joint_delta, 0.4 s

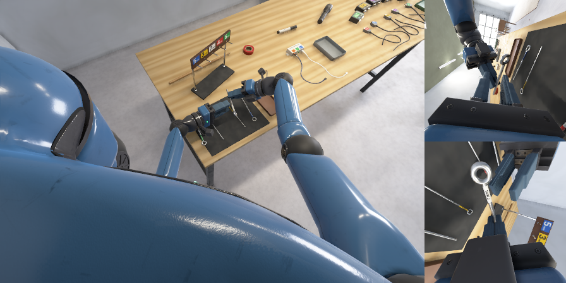R joints -20 46 37 55 -78 165, 605 170 97, -15 80 -58, -35 51 79, 6. L joints 16 -11 98 90 -51 0, 533 168 104, 82 -56 -4, -6 -1 -100, 26. Torso joints 671. Camera 85 25 772, 37 17 -91, 42 -91 0

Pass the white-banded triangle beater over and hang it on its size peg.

R514514472541499509494 L500500501500500501500
